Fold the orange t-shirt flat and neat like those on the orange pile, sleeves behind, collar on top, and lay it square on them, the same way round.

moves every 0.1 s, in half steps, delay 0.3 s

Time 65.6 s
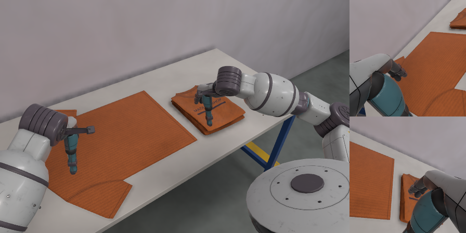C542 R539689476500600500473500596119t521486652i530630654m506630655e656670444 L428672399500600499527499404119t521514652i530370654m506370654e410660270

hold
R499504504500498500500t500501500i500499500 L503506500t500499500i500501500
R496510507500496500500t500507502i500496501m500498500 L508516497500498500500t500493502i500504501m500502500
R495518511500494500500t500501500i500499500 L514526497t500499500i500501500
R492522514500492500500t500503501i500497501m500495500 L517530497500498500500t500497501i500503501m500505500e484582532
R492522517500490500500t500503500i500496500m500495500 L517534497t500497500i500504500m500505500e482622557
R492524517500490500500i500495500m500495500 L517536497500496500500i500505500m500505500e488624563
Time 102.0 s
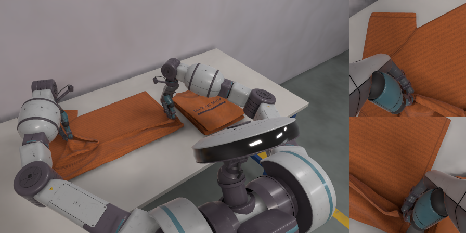C542 R508740524534571438466570562000t521555650i531566653m506567653e602694496 L387740479547575453553434447000t523447651i531430655m506434652e403692381

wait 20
R499500502t503514494i499488495m500496498 L499500502t502482493m500504499
R498500504t502506498i499494498m500499499 L496500503t501491496i499510496m500501500
R498498504t501493502i499504501m500505501 L496498505t499505501i499500499m499494502
R498498504t500489503i499506501 L497498505t499508502i499499500m499495502
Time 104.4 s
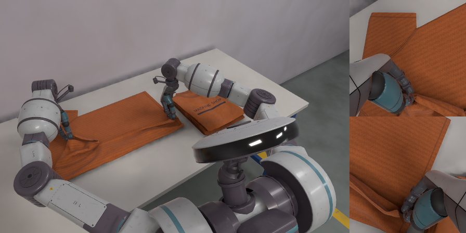C542 R508741524534571438466570562000t521555650i531566653m506567653e602694496 L387740479547575453553434447000t523447651i531430655m506434652e403692381

R496498503t501485503i500509501m500508502 L498498504t499512502i499495500m500491502
R496498505t500492502i500504501m499503501 L498498504t500508502i500497501m500497501
R496498505t500494501i500505501m499505501e495490502 L496498505t500507500i500495500m500495500
R496498503t500498500i499502500m500501500 L497498505t500501500i500499500m500499500
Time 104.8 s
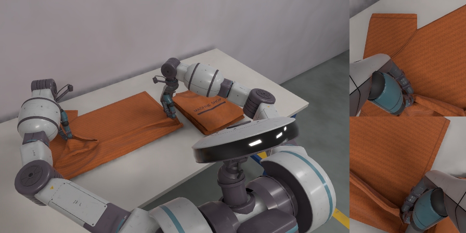C542 R507740525534571438466570562000t521550651i530569654m506570653e602694496 L386740480547575453553433447000t522450652i530430654m506430654e404691382

R498498504t500496500i500505500m500505500 L497500505t500503500i500496500m500496500
R498498504t500499500i500501500m501500500 L497498505t500501500i500499500m500499500
R497498505t500497500i500503500m500503500 L496498505t500504500i500496500m500495500
R496498503t500494500i500505500m500505500 L496498503t500507500i500494500m500493500
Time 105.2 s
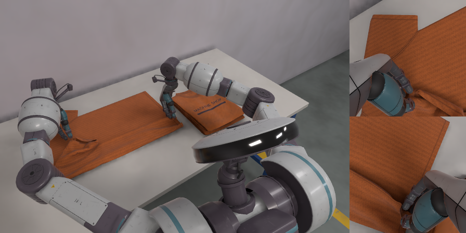C542 R507740526534571438466571562015t521540653i530575655m505576655e601692496 L386739481547575453553433447014t521459653i530425654m506425655e404691383

Ri500506500m500506500
L499500502i500496500
R500500500m500502500
hold
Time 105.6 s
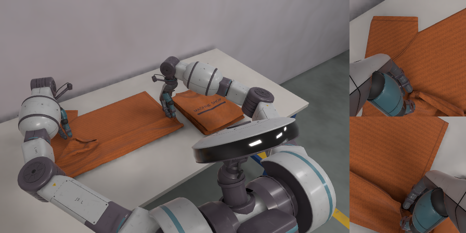C542 R506739527534571438466571562022t521537653i530579655m506579655e600692496 L385739481547575453553433447022t521463653i530421654m506421655e405690384

hold
hold
hold
hold
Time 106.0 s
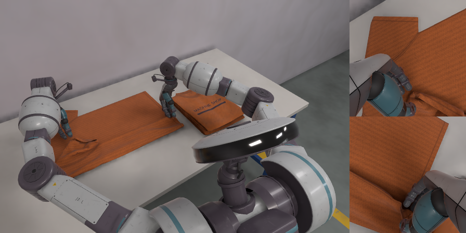C542 R506739527534571438466570562030t521533653i530583655m506583655e600692496 L385739482547575453553434447030t521467653i530417654m506417655e405690385

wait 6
R495500506 L501486498501504498500
R491500514 L503474499503508499500
R488498516 L506464496502512501500
R489498517 L512464490501514503500
R489498514 L520464483504516502500e485484477
R489498514 L526466475504516502500
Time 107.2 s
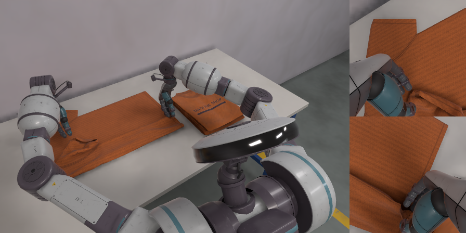C542 R505739528534571438466571562030t521533653i530583655m506583655e598692496 L385736481545575452551434445030t521467653i530417654m506417655e405689384

R487498514 L532470467504518502500
R489500514 L537474460502518501500
R492498512502500501500 L545482453503518499500
R495494506505500503500 L550488451503520499500
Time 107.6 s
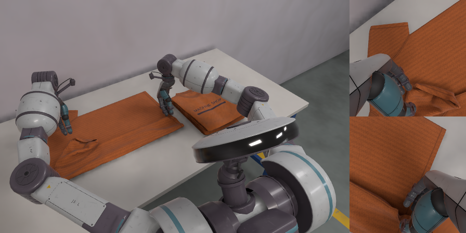C542 R503739532534571438466571562030t521533653i530583655m506583655e594691496 L389729477538577449546436438030t521467653i530417654m506417655e402687380

R497490505507502504500 L552498448504520502500e479510443
R497488505507502504500 L551504449504520502500e482508447
R496488507508502502500 L549514450503518499500e483510447
R495490506508502502500 L546524456501518498500
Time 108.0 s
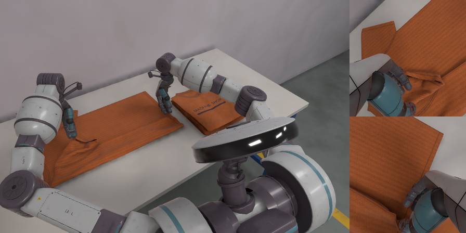C542 R501738534533572440465569563030t521533653i530583655m506583655e592690496 L398726468530579446537438430030t521467653i530417654m506417655e398688369

R492490507509504504500 L539530461503518499500
R493488510509504504500 L533532469503516499500
R492486512509502504500 L527534477502516501500
R491486514511502505500 L520536485502514501500
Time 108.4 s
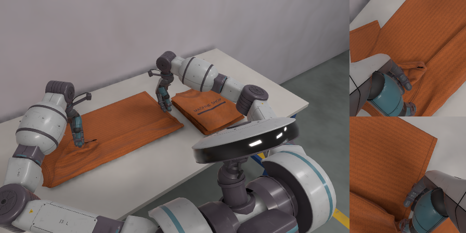C542 R500736535531576443465565568030t521533653i530583655m506583655e593689496 L408729458521580444528440425030t521467653i530417654m506417655e394690359

R490488515511502505500 L512538493502512501500
R490490515511504505500 L508534497501510498500
R489490514511504505500 L504520506501506498500
R488488516513504504500 L501510516
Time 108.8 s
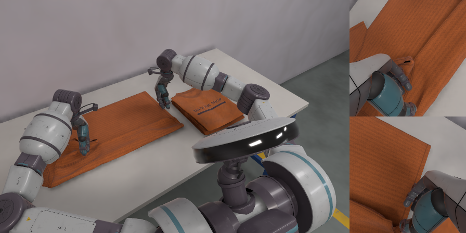C542 R498734538527581448464558573030t521533653i530583655m506583655e594688496 L412736454514582444520442421030t521467653i530417654m506417655e393694353

R489488519513502504500 L498504521
R486490520511502505500e500488500 L499504524
R485492522511504505500 L499504524
R485490522513504506500 L498504523
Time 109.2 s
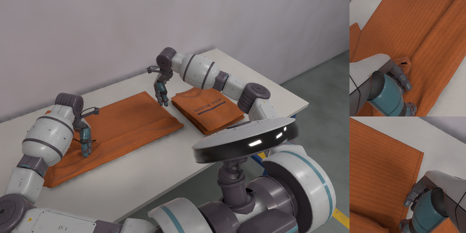C542 R495731541523586454465551578030t521533653i530583655m506583655e594687496 L413739455513582444516443420030t521467653i530417654m506417655e394696354

R484492523515504505500 L497502525
R483492525513504504500 L499500529
R481494526513504506500 L499500530e507494526
R481494526513504506500t500499500 L499500530e507492526
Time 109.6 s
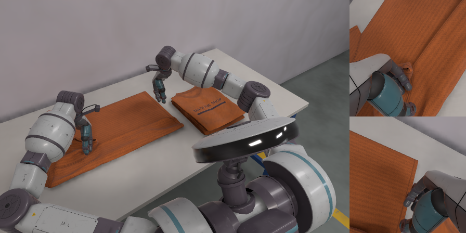C542 R492730546519590461464543583030t521533653i530583655m506583655e594685497 L413740460513582444516442420030t521467653i530417654m506417655e395696358

R480494528513502506500 L497500530
R480494528513502506500 L499500530
R479496530513504504500 L499500530
R479498530513504504500 L499500530
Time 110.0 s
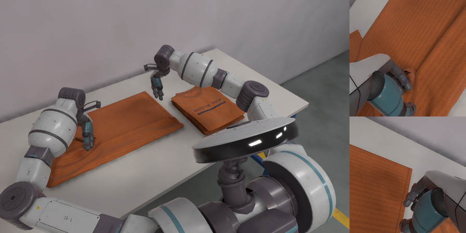C542 R488728552515594469466534587031t521533653i530583655m506583655e592684496 L412740466513582444516442420030t521467653i530417654m506417655e397696364

R479498530513504506500 L499500530
R479498530513502506500e489494499 L499500530
R478500532513502506500 L499500530
R476498531513504504500 L499500530
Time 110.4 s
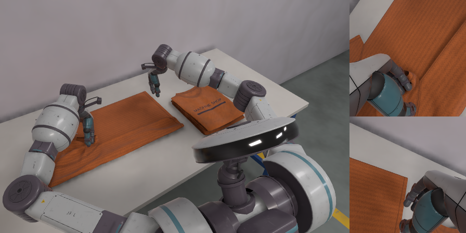C542 R484728559511597477466526591031t521532653i530583655m506583655e589684496 L412740473513582444516442420030t521467653i530417654m506417655e399695370

R478500532513504504500 L496500531
R479500530511502505500 L498500532
R479502530511502505500 L499500530
R480502528511504505500 L499500530
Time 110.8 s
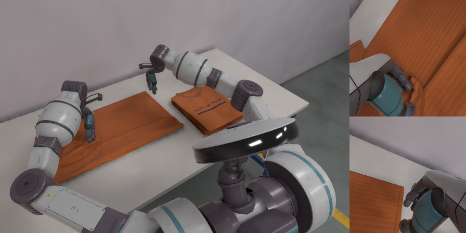C542 R479727565507599485468517593031t521532653i530583655m506583655e585683496 L411740479513582444516442420030t521467653i530417654m506417655e401695376

R480502528511504505500 L497500530
R482502527509502504500i500501500m500501500 L499502530
R481502526510502503500 L499502530e515486529
R483502525510502503500 L499500530e515488528
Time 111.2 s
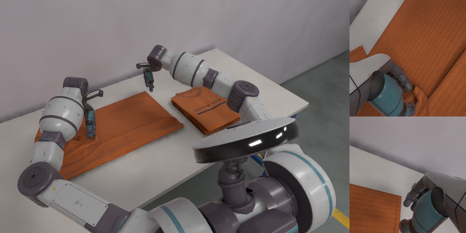C542 R475728572503600492469509595031t521532653i530583655m506583655e581684495 L411740485513582444517442420030t521467653i530417654m506417655e405695382

R485502522507502504500 L499498530
R487502518505502503500 L499500529
R492502512 L499500520
R497502505504500502500
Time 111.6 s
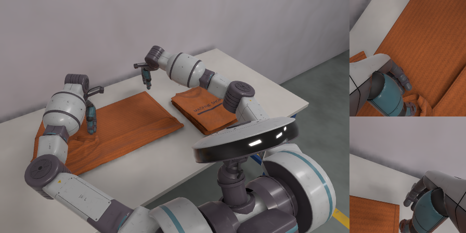C542 R471728577501600497470503595032t521532653i530584655m506584655e577684494 L410740492513582444516442420030t521467653i530417654m506417655e408693388

R500500500
hold
hold
hold
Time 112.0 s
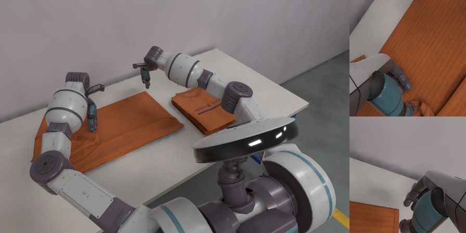C542 R469728580500600500471500596032t521532653i530584655m506584655e575684494 L410740495513582444517442420030t521467653i530417654m506417655e410692392

L498492495504500502500t500502500i500498500m500498500
L499482488508498502500t500501500i500499500m500499500
L496474480512498503500t500504500i500496500m500497500
L495474473513498504500t500501500i500499500m500499500
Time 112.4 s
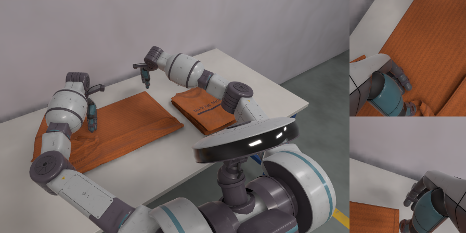C542 R469728579500600500471500596032t521532653i530584655m506584655e575684494 L410740495512582444517443420030t521467653i530417654m506417655e410692392

L495476469516498503500t500504500i500496500m500496500
L492478465518498504500t500501500i500499500m500499500
L491480460518498504500t500505500i500496500m500496500
L489482454518496504500t500501500i500499500m500499500
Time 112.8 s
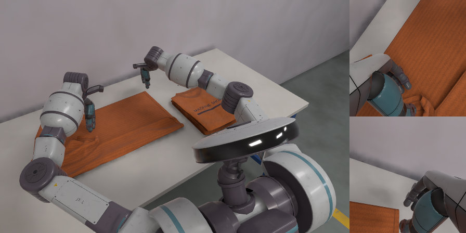C542 R469728579500600500471500596032t521532653i530584655m506584655e575684494 L409736491510587452519451415035t521470653i530414654m506414655e406692385

L489488450521496503500t500504500i500496500m500496500e466504414
L487494449521496503500t500501500i500499500m500499500e469504409
L485500448521496503500t501504500i500496500m500496500
L486506451520496505500t501501500i500499500m500499500
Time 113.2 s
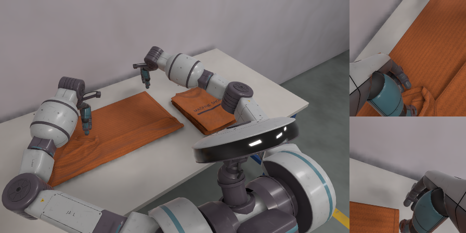C542 R469728579500600500471500596032t521532653i530584655m506584655e575684494 L407732483508593464523463410041t521473653i530411655m506411655e399693370

L490514453518498504500t500504500i500496500m500496500
L492516458518498504500t500501500i500499500m500499500
L491520464519498502500t500505500i500496500m500496500
L493524470519498502500t500501500i500499500m500499500
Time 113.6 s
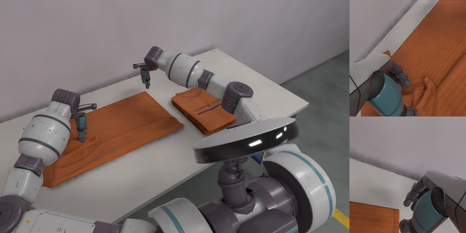C542 R469728579500600500471500596032t521532653i530584655m506584655e575684494 L405732473505598478526478406047t521475653i530408655m506408655e393695352

L493528477516498503500t500505500i500496500m500496500
L497530483513498504500t500501500i500499500m500499500
L498528490512498503500t500504500i500496500m500496500
L498524495511498501500t500505500i500495500m500495500
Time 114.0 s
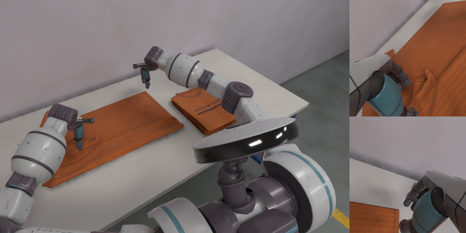C542 R469728579500600500471500596032t521532653i530584655m506584655e575684494 L403737467502600491527491404053t521478653i530405655m506405655e391698336

L499516497506498501500
hold
L500502500502500501500
hold
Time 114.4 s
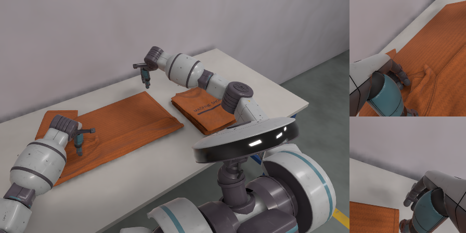C542 R469728579500600500471500596032t521532653i530584655m506584655e575684494 L403742465500600499529499404062t521483653i530400655m505400655e391700329

hold
hold
L500502500
hold
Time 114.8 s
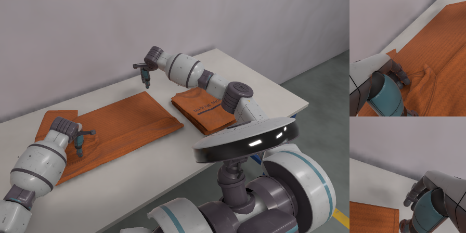C542 R469728579500600500471500596032t521532653i530584655m506584655e575684494 L403742465500600500529500404066t521485653i530399655m505399655e391700327

L500504500
L500504500
L500504500
L500504500
L500504500
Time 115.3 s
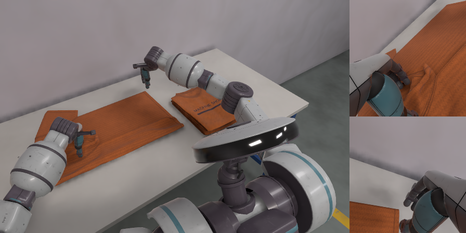C542 R469728579500600500471500596032t521532653i530584655m506584655e575684494 L403743465500600500529500404066t521485653i530399655m505399655e391701327

L500504500
L500504500
hold
L500502500
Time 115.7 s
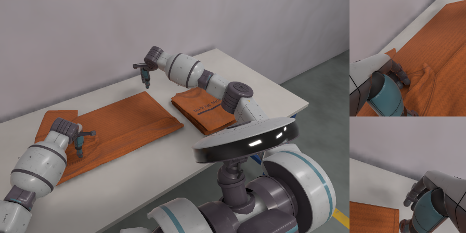C542 R469728579500600500471500596032t521532653i530584655m506584655e575684494 L403744465500600500529500404066t521485653i530399655m505399655e391701327

hold
hold
L500502500498500499500i500501500m500501500
hold
L500504500498500499500
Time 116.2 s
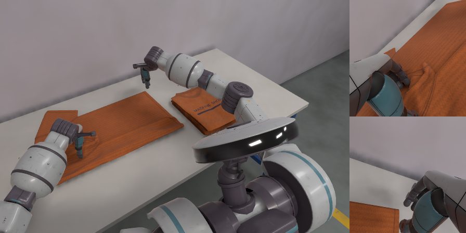C542 R469728579500600500471500596032t521532653i530584655m506584655e575684494 L403744465500600500529500404066t521485653i530399655m505399655e391701327

L500504500498500499500t500499500
L500504500
L500504500
L500504500
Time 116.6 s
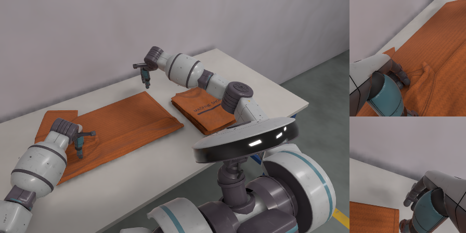C542 R469728579500600500471500596032t521532653i530584655m506584655e575684494 L403745465500600499529499404065t521485653i530400655m505399655e391701328

L500504500
L500504500
hold
Lm500500499
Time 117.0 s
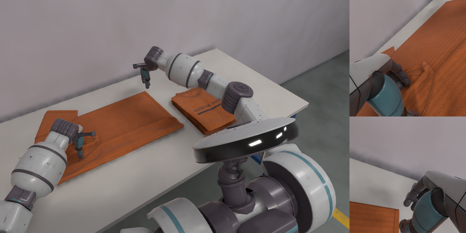C542 R469728579500600500471500596032t521532653i530584655m506584655e575684494 L403746465500600499529499404065t521484653i530400655m505399655e391701328

L500504500
hold
Lm501500500
hold
Lm501501500
hold
Lt501503500i500498500m500498501
L500504504i499497500m500497501
L499504506t501504500i499496500m499495501
L498502508t500505500i500494500m499494500
L496502507t500504500i500495500
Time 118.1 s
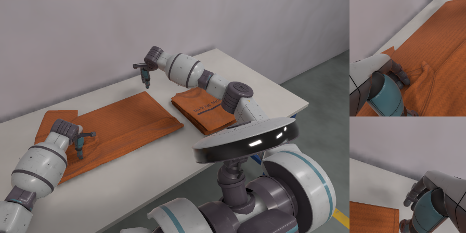C542 R469728579500600500471500596032t521532653i530584655m506584655e575684494 L403746465500600499529499404065t521485653i530399655m506400654e391702328

L496504507t500505500i500493500m500493500
L497504505t500502500i500496500
L499504506t500505500i500492500m500492500
L498504508t500503500i501495500m500495500
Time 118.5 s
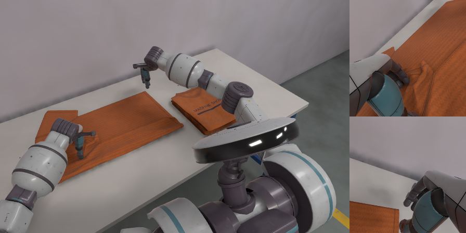C542 R469728579500600500471500596032t521532653i530584655m506584655e575684494 L402746466500600499529499404073t522489653i529396655m506395655e391702329

L498502508t500507500i501492500m500492500
L498502508t500505500i501495500m500495500
L499504506t499508500i500492500m500493500
L497504505i500495499
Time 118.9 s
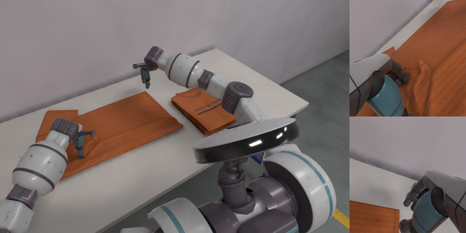C542 R469728579500600500471500596032t521532653i530584655m506584655e575684494 L402746467500600499529499404084t522493653i529389655m506388654e391702330

L497502505t500508499i500493499m500493500
L496502507t500507499i500494499m500493500
L496504507t500508499i500494499m500492500
L496504507i500495500m500493500
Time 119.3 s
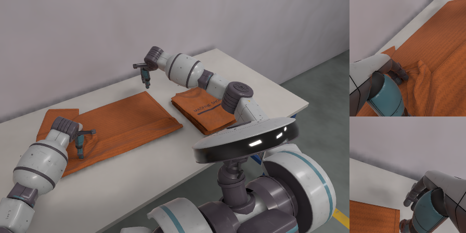C542 R469728579500600500471500596032t521532653i530584655m506584655e575684494 L402746469500600499529499404096t521499653i530383655m506384654e392703331

L499502506t500505500i500495500m500493500
L499502506t501503500i500497500m500495500
Lt501501500m500497500
Lt501494501i500504501m500501500
